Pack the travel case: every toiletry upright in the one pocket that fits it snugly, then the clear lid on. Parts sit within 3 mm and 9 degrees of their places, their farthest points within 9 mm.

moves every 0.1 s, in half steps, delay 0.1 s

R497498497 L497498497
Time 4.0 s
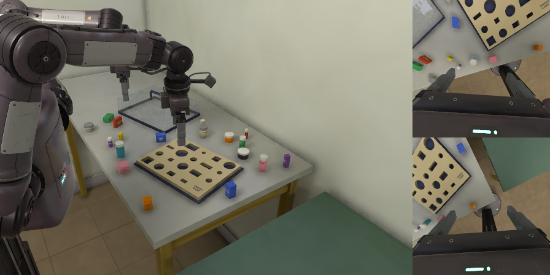C531 R485610445500600500520500402110e432533377 L429616528500600500520500402110e355546510

R499494497 L497494497
R499482497e503486503 L499482497e504484501
R497468495e503468503 L499468497e505466504
R497456495e501458503 L499456497e504456501
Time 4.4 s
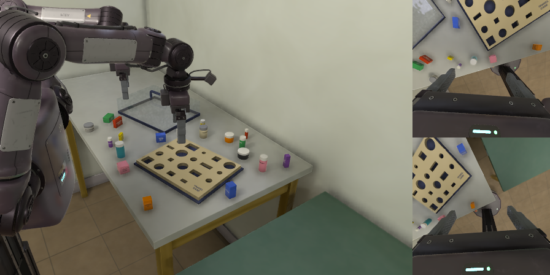C531 R486607445500600500520500402110e432531377 L429613528500600500520500402110e355544509

R497448497e499458504 L497446495e505454497
R497448497e501460504 L497448495e505456497
R497458497e503462505 L497456497e504458501
R499460497e503462505 L499458497e504458501
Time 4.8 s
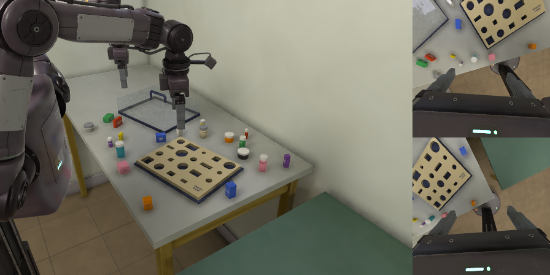C531 R485596445500600500520500402110e431522377 L429602528500600500520500402110e356534509

R499462497e503462505 L499460497e503460503
R499460497e503462503 L499460497e503460503
R497460495e503462503 L497460497e503460503
R497460495e503462503 L497460497e503460503
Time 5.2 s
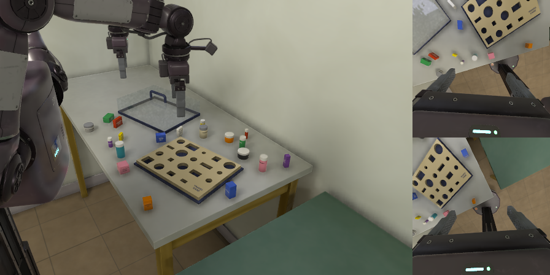C531 R486588445500600500520500402110e431513377 L430593528500600500520500402110e356525509

R497468497e505462504 L497468495e502464507
R497484497e507476504 L497482495e503476509
L499494497
hold
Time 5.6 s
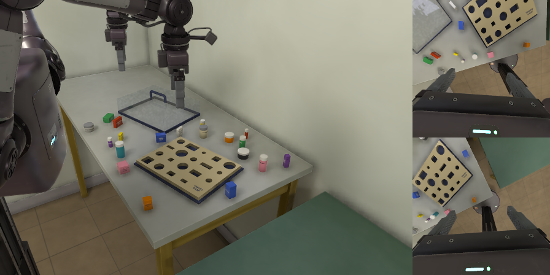C531 R485583445500600500520500402110e432505377 L429588528500600500520500402110e355518510

L499498497
hold
hold
L496498499
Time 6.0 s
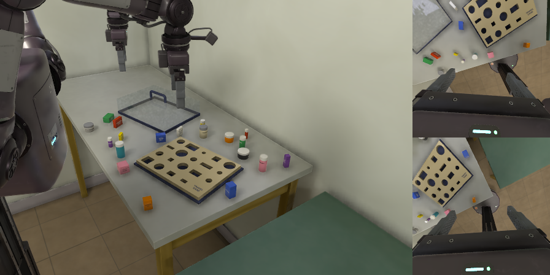C531 R486583445500600500520500402110e432505377 L430588528500600500520500402110e355518510

L496504505501502498500
L495512515499506496500
L491524527499512496500e490522522
L487536538500516494500e488532530
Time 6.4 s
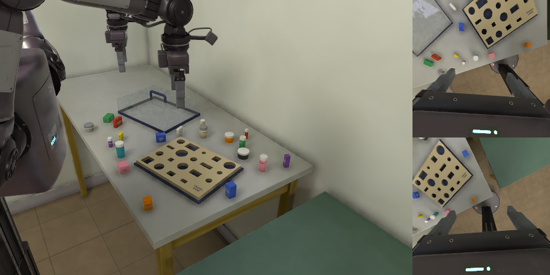C531 R485582445500600500520500402110e432505377 L429590531502600500517499401110e354519511

L485548544499518491500e482542534
L485560546499522491500e483548539
L486574542500528494500e488556542
R499498496 L487586538501534496500e493562546
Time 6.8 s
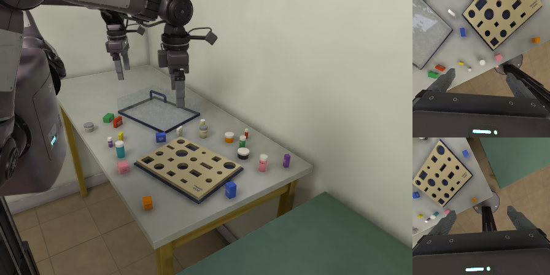C531 R485582445500600500520500402110e432505377 L426603541507600497500497400110e350529518

L490596530503536497500e497566546
L493602521503540499500e502570545
L496606511504544499500e509570541
L501604503506544502500e514566539
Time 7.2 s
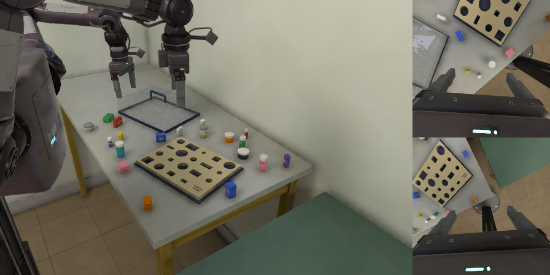C531 R486582445500600500520500402110e432505377 L425626548508600495471498404110e349543528

L503598492505544504500e521564537
L504588489505544504500e523558531
L504576487507542504500e525548525
L505564485507538504500e527540522
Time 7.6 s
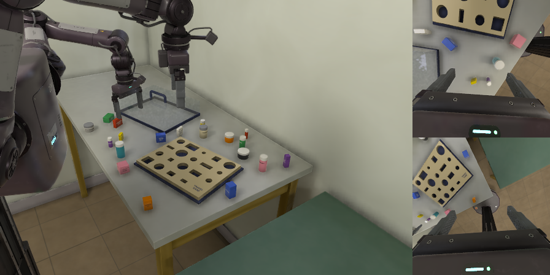C531 R486582445500600500520500402110e432505377 L426647547504600497440500420110e353557535

L505550485505532504500e528536518
L502536488503524503500e519526513
L499522491503516503500
L499508496502508501500
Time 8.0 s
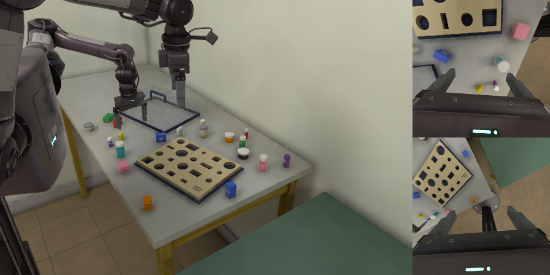C531 R486582445500600500520500402110e432505377 L427658545500600499424500436110e357564539

hold
hold
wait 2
L497498495
L497496495
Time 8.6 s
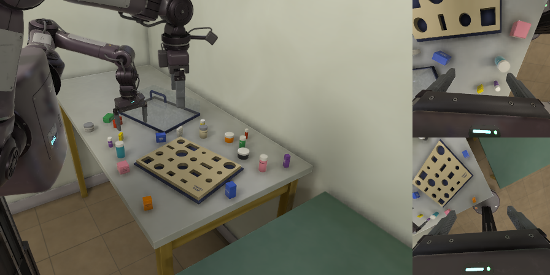C531 R486582445500600500520500402110e432505377 L427659545500600500422500437110e358565539

hold
hold
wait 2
R497498497500502500500
R499498497500506500500
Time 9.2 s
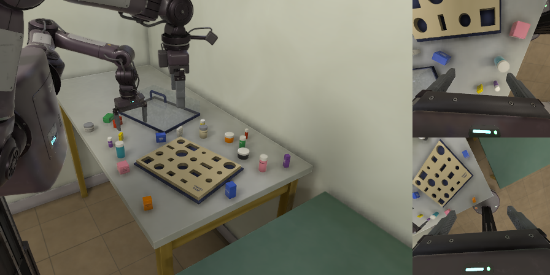C531 R486582445500600500520500402110e432505377 L427658545500600500422500437110e358565539

R501500496503510499500
R503500497503514499500
R505500497502518501500
R507500498502522501500
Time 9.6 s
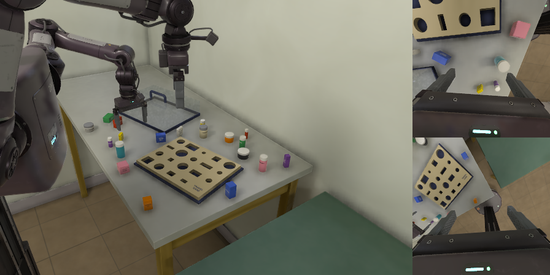C531 R486582445500600501513501401110e433505376 L427658545500600500422500437110e358565539

R509500499502526501500
R509502497502532501500e507506504
R511502497504536501500e507506504
R511500497504538501500
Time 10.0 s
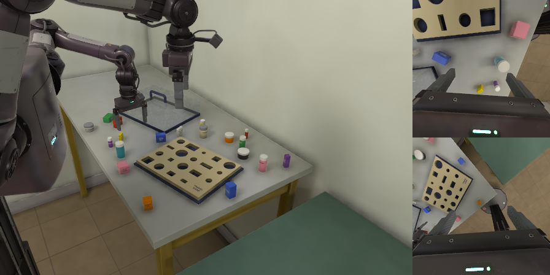C531 R489583446500600502492502400110e435506376 L427659545500600500422500437110e358565539

R514500496504542501500
R516504497504546501500
R518504498504550501500e516508503
R520504496504554501500e514508503
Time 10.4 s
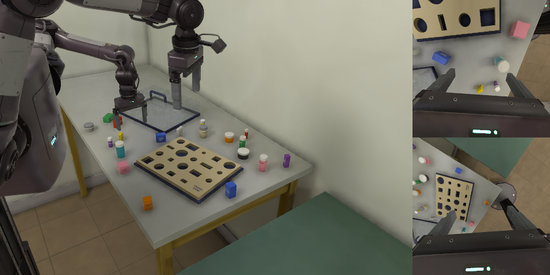C531 R492584446500600505460504408110e438507376 L427658544500600500422500437110e358565539

R521504494506558502500e518510502 L497498497
R523504495505560504500e521510501
R523506493505564504500e521510505
R523508493504568506500e522512503
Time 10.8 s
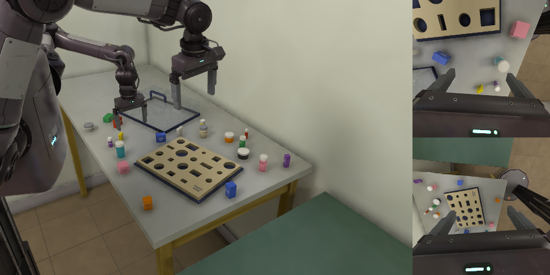C531 R498585446500600508425506435110e442509375 L427658544500600500422500437110e357565539

R526508492504568506500e524514504
R528508491504572506500e525514502
R527510490504574506500e525516502
R527512488504576508500e523516501
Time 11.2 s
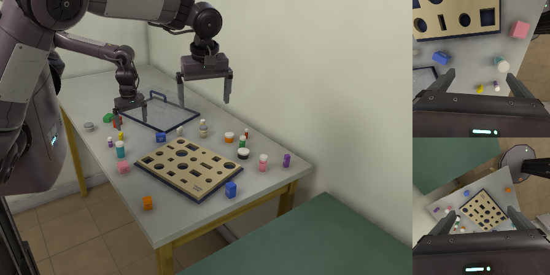C531 R504587444501599511401503483110e446511374 L427658544500600500422500437110e358565539

R528512486506578508500e522516503
R530512485504580508500e525518502
R528516484503582509500e527518503
R531516483505582510500e525518502
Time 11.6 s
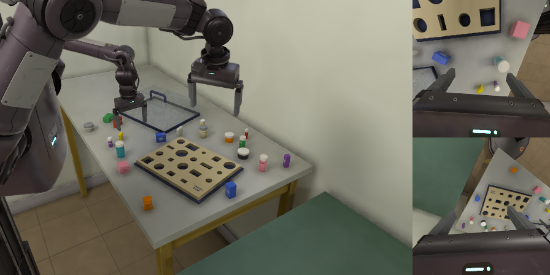C531 R511590442502599513409496542110e451514373 L427658544500600500422500437110e357565539

R530518480503584509500e523520501
R529520478503584511500e525522502
R529520478503586511500e525520502
R529520476503586509500e523520501
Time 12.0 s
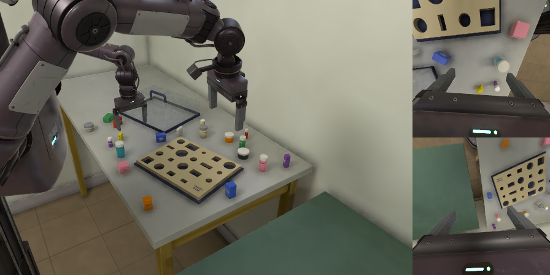C531 R518594439502599514454489588110e456518372 L427658544500600500422500437110e357565539

R529522476503586509500e523522501
R528522473503584511500e523524501
R526524473503584511500e522524503
R524526472501584511500e520524503
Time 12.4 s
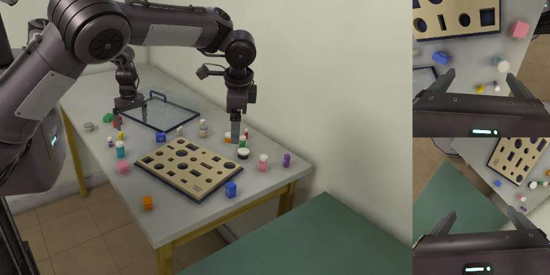C531 R525599434503599514519486597110e461522370 L427658544500600500422500437110e357565539

R523524470501584511500e520522503
R523524470501582511500e518522502
R522526467501580509500e521524501
R519526468499580508500e519524500
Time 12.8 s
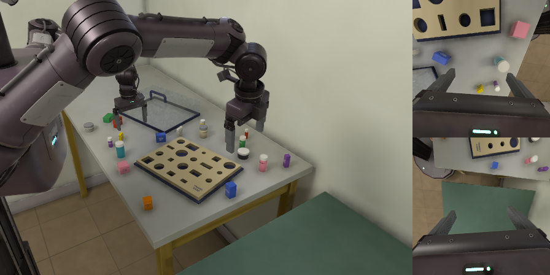C531 R531605428503599513575489565110e465526369 L427658544500600500422500437110e357565539

R517526468499578508500e518524504
R517526468499574508500e516524503
R515526469499572508500e516524503
R513526468499570508500e516522503
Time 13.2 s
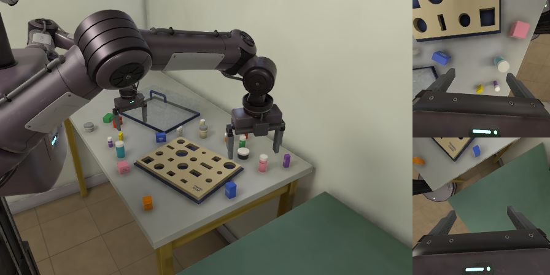C531 R536611421504599510599495511110e469531368 L427658544500600500422500437110e357565539

R511524468498568506500e514522503
R509524467498564506500e513522504
R508522471498560506500e511520504
R508522471498558506500e511520504
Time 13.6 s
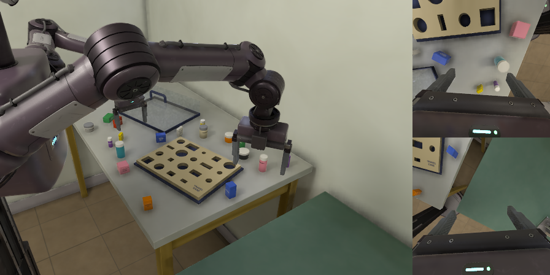C531 R539617415503600507591500460110e472535366 L427658544500600500422500437110e357565539

R505522472497554503500e511520504
R504520474497550503500e509520503
R504516476497548503500e509518505
R504516476497544503500e507518504
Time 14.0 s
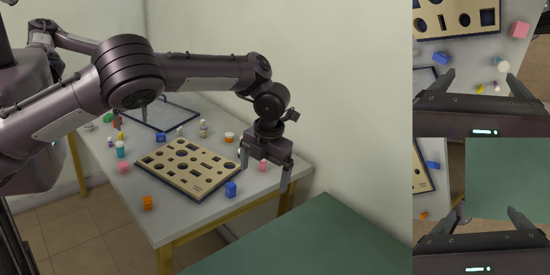C531 R541622410502600504567502425110e474538366 L427658544500600500422500437110e357565539

R501516477499538502500e509516505
R501514479497534501500e505514504
R500510481497530501500e506514506
R499510483497526501500e504512506
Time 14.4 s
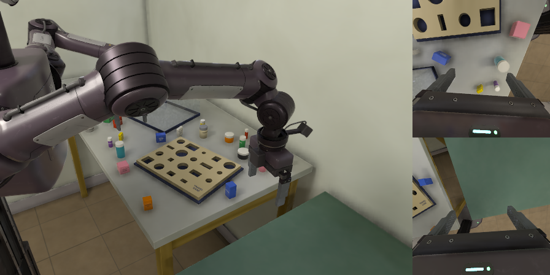C531 R542626405501600502540501409110e475541365 L427658544500600500422500437110e357565539

R498508487499522502500
R497506489500516500500
R499504491498512499500
R496502492500508500500
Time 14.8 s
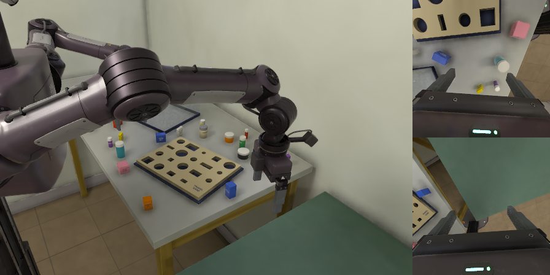C531 R542628403500600501524500403110e476542364 L427658544500600500422500437110e357565539

R497500495500504500500
hold
hold
hold
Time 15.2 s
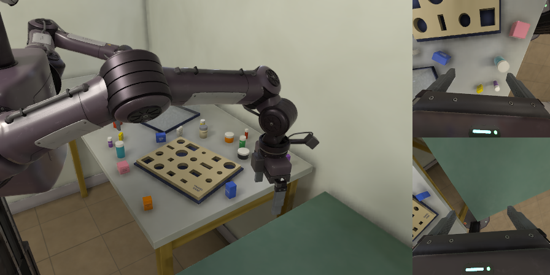C531 R543628402500600500520500402110e476543364 L427658544500600500422500437110e357565539

hold
R496500494
R494498494
hold
hold
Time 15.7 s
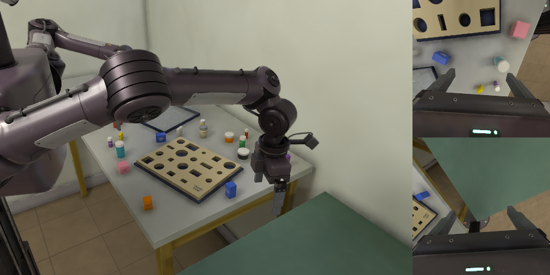C531 R542628402500600500520500402110e476543364 L427658544500600500422500437110e357565539

hold
L494500506502504501500
L488504517502510501460
L479506531500518500460
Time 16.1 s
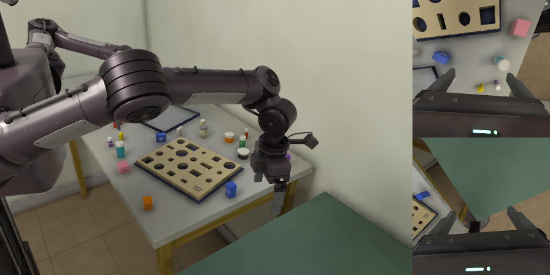C531 R542628402500600500520500402110e476543364 L426659546500600500421500439110e357565539

L470510545500526500460
L463512555500532500500
L461514561500534500500
L459514564500536500460
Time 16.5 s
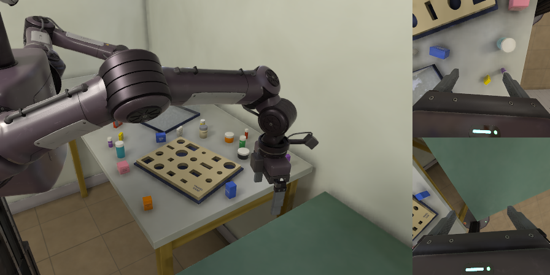C531 R542628402500600500520500402110e476543363 L420661557500600500410500457087e355562538

R497500495 L459514564503536499460
L460514563503536499461
L460514563500536500500
L460514563500536500500
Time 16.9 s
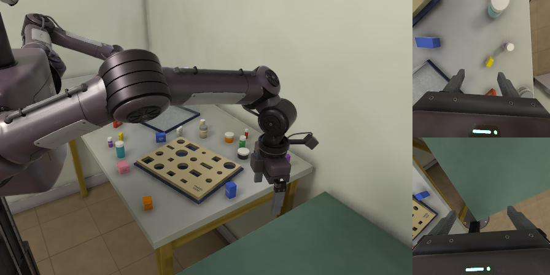C531 R542628402500600500520500402110e476543363 L411665572500600500401500484070e355560537

L459516564502536501500
L459516564502536501500e518514510
L460516563500536500500e520518511
L461518561500536500500e525520513
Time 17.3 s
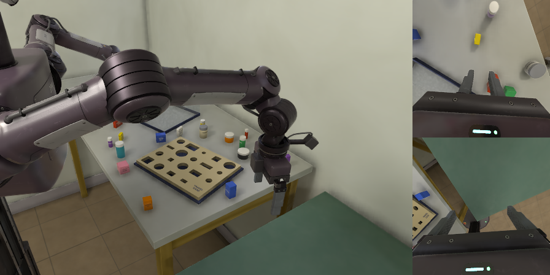C531 R542628402500600500520500402110e476543363 L403669587500600500401500511031e358561539

L464518557502534501500
L470518547502528501500
L475518536500522500500
L482518523500514500500
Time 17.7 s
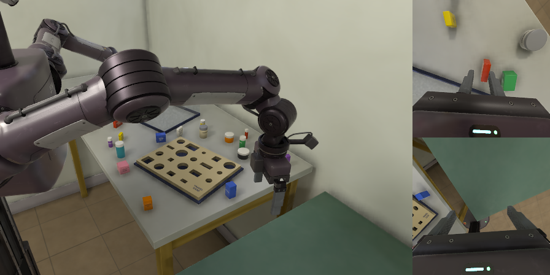C531 R542628402500600500520500402110e476543363 L396674599500600500406500534031e364566541

L487516513503508499500
L494508504503504499500
hold
L499496496
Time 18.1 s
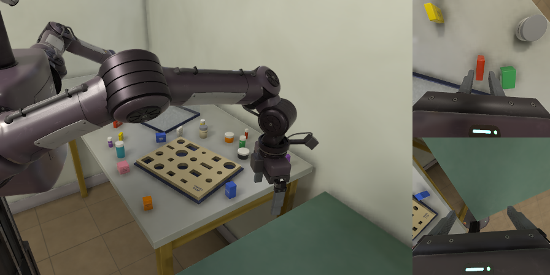C531 R542628402500600500520500402110e476543363 L394677603500600500408500540031e366568542

hold
L499500496
L500508494
L501518492
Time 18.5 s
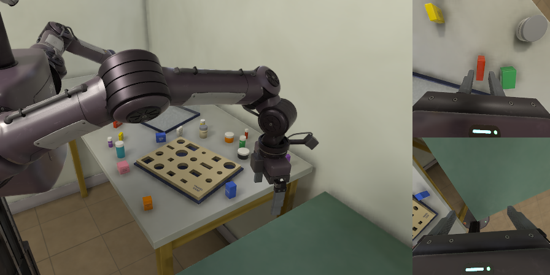C531 R542628402500600500520500402110e476543363 L394677602500600500408500540031e366568542

L500528494
L497534495500500500481
L497526497
L499514497
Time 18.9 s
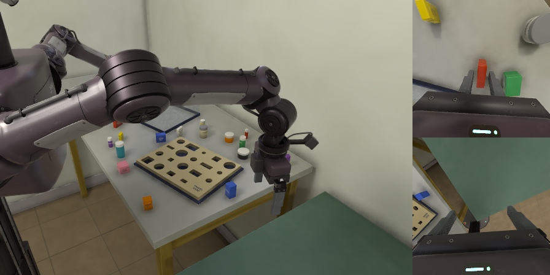C531 R542628402500600500520500402110e476543363 L394684602500600500408500540031e369571543

L499504497
hold
hold
hold
hold
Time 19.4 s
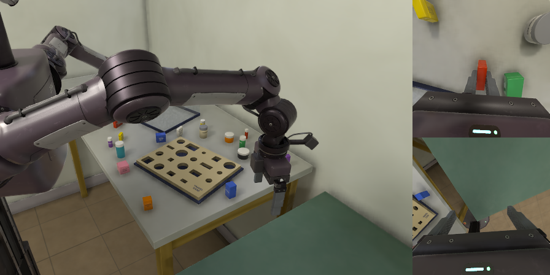C531 R542628402500600500520500402110e476543363 L394685602500600500408500540017e369572543

hold
L499484496
L503468492
L516450482500494500500
L535442465500488500500
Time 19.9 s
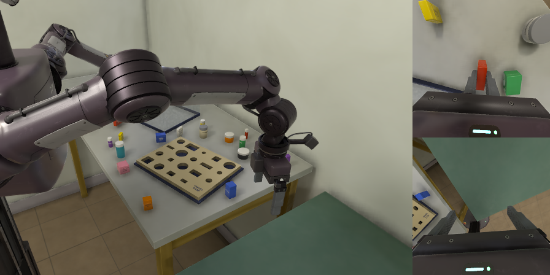C531 R542628402500600500520500402110e476543363 L395681601500600500408500539017e368570543

L555450449500482500500
L572464438500476500500
L577480433500472500500
L582490431498472499500
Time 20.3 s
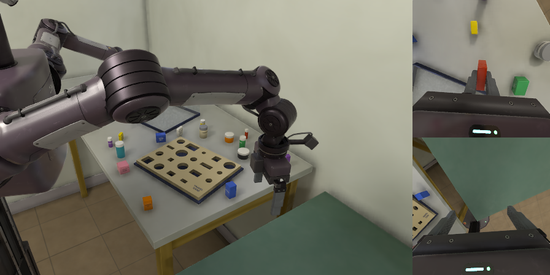C531 R542628401500600500520500402110e476543363 L409671590500600501403500524017e364565541

L582498431498474499500
L580500432500474500500
L580500430500472500500
L581498428500472500500
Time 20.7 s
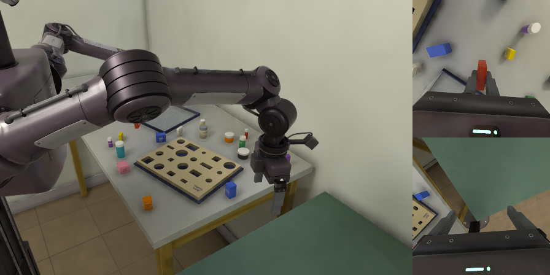C531 R542628402500600500520500402110e476543363 L428671575500600500400500503017e367569543

L581498428500472500500
L582498431500472500500
L582500432500474500500
L580500432500474500500e568536504
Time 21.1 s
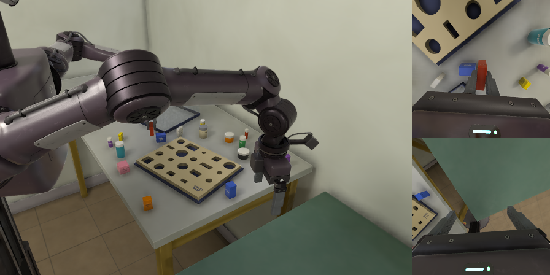C531 R542628401500600500520500402110e476543363 L446671559500600501402500482017e376576544

L580500430500472500500e572532499
L582496431500472500500e580538493
L579500427498472499500e586534489
L579500427500472500500e585520484
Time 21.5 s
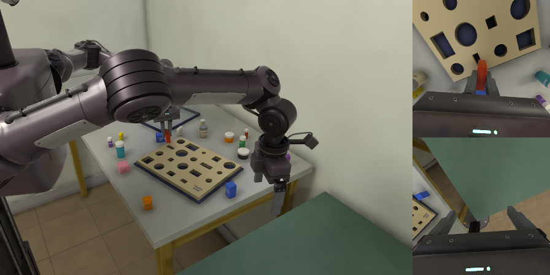C531 R542628402500600500520500402110e476542363 L465671544500600500408500462017e392584544

L582498431501474498500e591508480
L582498432500474500500e593492474
L580500432500472500500e597486467
L580500430501472498500e596484460
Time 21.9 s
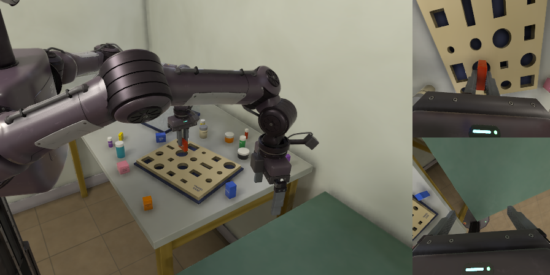C531 R542628402500600500520500402110e476542363 L484672529500600500418499443017e410585540

L578502431501474498500e596482452
L574504436500474500500e591480444
L560510446500478500500e580486444
L546516458501484498500e563490451
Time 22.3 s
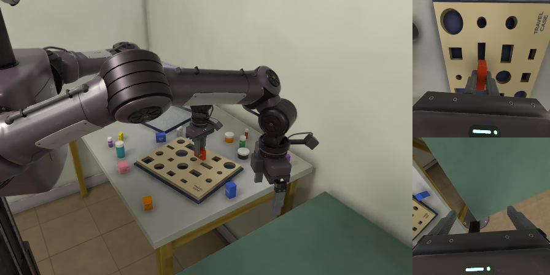C531 R542628401500600500520500402110e476542363 L501673515499600500431500428017e430581530

L525520477501492498500e537500466
L507518492
L496512499
hold
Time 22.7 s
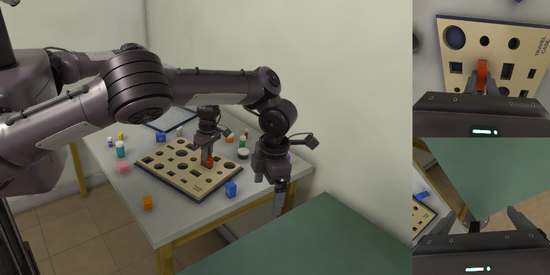C531 R542628401500600500520500402110e476542363 L506678510500600500435500424017e438580524

hold
hold
hold
hold
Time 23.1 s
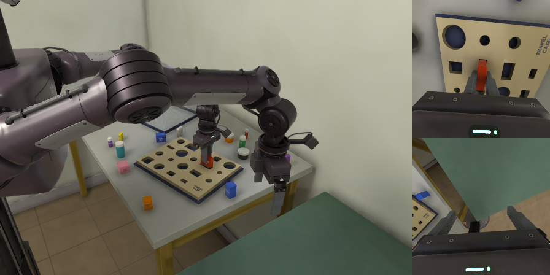C531 R542628402500600500520500402110e476542363 L506678511500600500435500424017e438581524

L497498497
hold
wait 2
L495502496500498500500
L495504496
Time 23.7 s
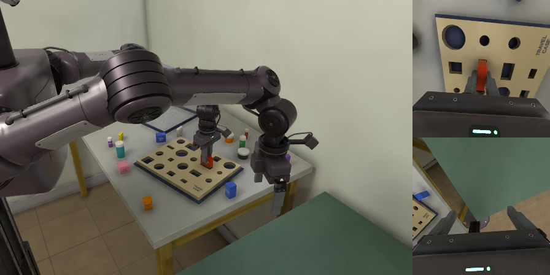C531 R542628402500600500520500402110e476542363 L506678511500600500435500424017e438581524

L494508498
L496510499
L497514497
L497520497
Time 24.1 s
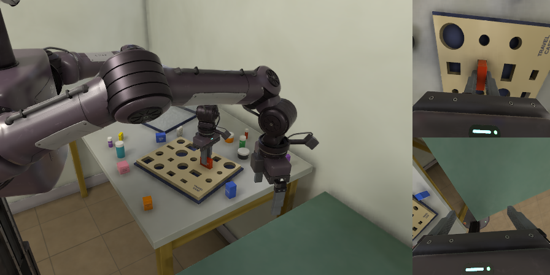C531 R542628402500600500520500402110e476542363 L506680511500600500436500424017e438582524

L497522497
L497520497
L497516497
hold
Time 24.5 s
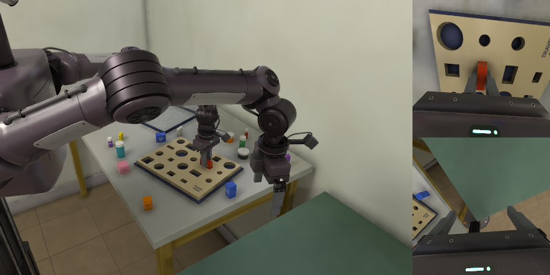C531 R542628401500600500520500402110e476542363 L506683511500600500436500423017e438583523

hold
L497510497500500500511
L497506497
hold
L497504497
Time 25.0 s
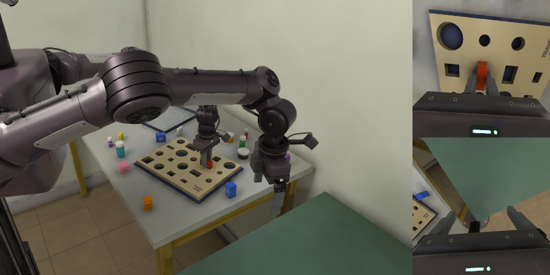C531 R542628402500600500520500402110e476543363 L506683511500600500436500423017e439583523

L497502497
hold
L496492499
L496490499
